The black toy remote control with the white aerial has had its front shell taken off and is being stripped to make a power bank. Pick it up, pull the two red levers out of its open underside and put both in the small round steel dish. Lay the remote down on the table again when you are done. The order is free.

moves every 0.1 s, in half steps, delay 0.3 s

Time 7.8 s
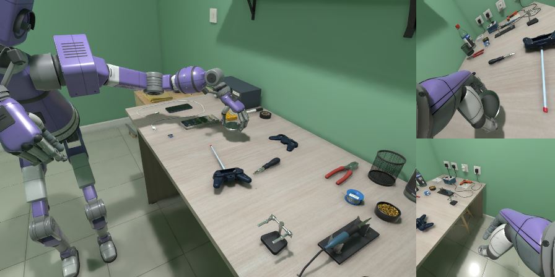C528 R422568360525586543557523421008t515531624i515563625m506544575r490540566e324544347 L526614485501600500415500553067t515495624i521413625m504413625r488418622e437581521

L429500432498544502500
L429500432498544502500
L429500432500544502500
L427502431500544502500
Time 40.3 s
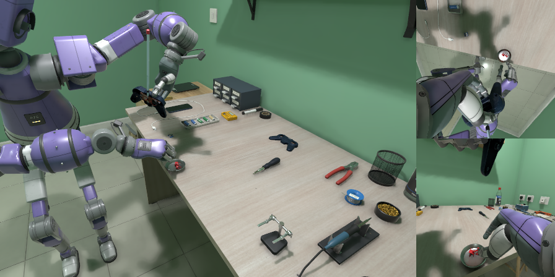C528 R466614425538579548593467482011t514528625i515564625m506544574r490540566e356586376 L460564430461539416523416451037t515482624i521436625m504424625r488424621e440520517

R453468475 L544532486487546466500
R470478484 L545532484487546464500
R485488492 L545532484487546466500
L545532484487546466500
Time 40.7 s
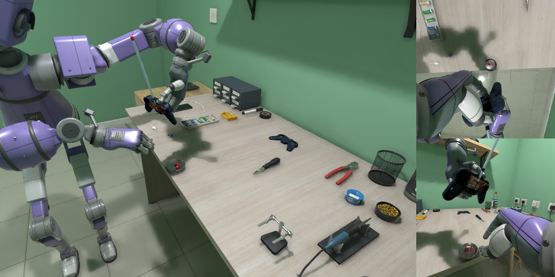C528 R450601417538579548592466482009t514530624i515564625m506544574r490540566e344580361 L467570428446542427492411455037t515482624i521436625m504424625r488424621e447528513

L545532484487546464500
R500502502 L543532484487548464500
L543532482485548466500
L543532482487546466500
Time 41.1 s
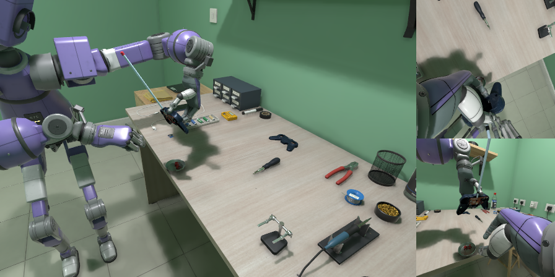C528 R446598414538579548593467482009t514530624i515564625m506544574r490540566e340578358 L477578425435551444455414474037t515482624i521436625m504424625r488424621e453539507

R500500500 L541530483487546464500
L539530483487546464500
L538530485487546466500e504524482
L540530485487548466500e502520486
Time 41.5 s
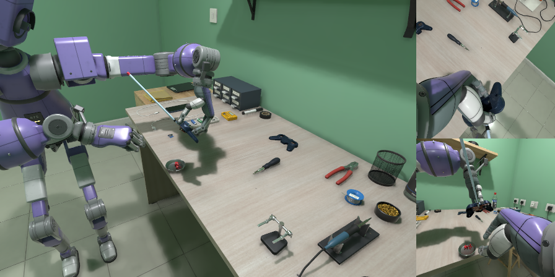C528 R446598415538579548593467482009t514530624i515564625m506544574r490540566e340578358 L486586422433564462430429503037t515482624i521436625m504424625r488424621e457556501

L538530485487546466500
L538532485487546464500
L538536485487546464500
L538542487487548464500
